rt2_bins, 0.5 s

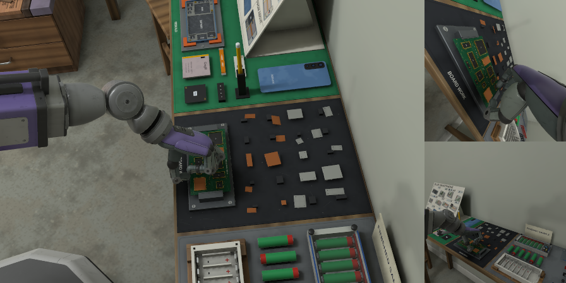R 608 -56 40, -8 -47 -88, 100 -4 -8, 14, tips 17 25 104, 17 71 105, 7 36 87, -8 31 78, -18 32 71. Base. Camera 553 -608 908, 10 58 -81, 95 -30 -10

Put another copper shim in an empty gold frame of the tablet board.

0 155 129 128 121 123 198 214 128 128 128 128 128 128 128 128 128 128 128 128 128 128 128 128 128 128
